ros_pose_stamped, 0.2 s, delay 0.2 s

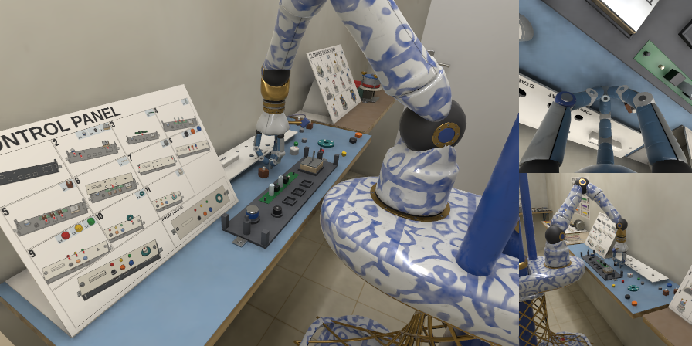R 438 -73 29, 0 0 -100, -8 100 0, 8, tips 0 -12 146, 10 6 146, -11 6 146. Base. Camera 57 663 433, 43 -76 -48, -86 -51 3
pose: {position: {x: 0.4382, y: -0.0728, z: 0.0286}, orientation: {x: 0.041, y: -0.999, z: 0.000, w: 0.001}}
gripper: {position: 0.0077}
thumb: {thumb_x: 0.0000, thumb_y: -0.0118, thumb_z: 0.1460}
index: {index_x: 0.0100, index_y: 0.0060, index_z: 0.1459}
middle: {middle_x: -0.0108, middle_y: 0.0055, middle_z: 0.1457}
base: {forward: 0.0000, left: 0.0000, turn_left: 0.000}

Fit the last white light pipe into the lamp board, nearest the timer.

pose: {position: {x: 0.4216, y: -0.0642, z: 0.0571}, orientation: {x: 0.032, y: -1.000, z: 0.001, w: 0.000}}
gripper: {position: 0.0000}
thumb: {thumb_x: 0.0000, thumb_y: -0.0045, thumb_z: 0.1424}
index: {index_x: -0.0002, index_y: 0.0004, index_z: 0.1398}
middle: {middle_x: -0.0013, middle_y: 0.0003, middle_z: 0.1404}
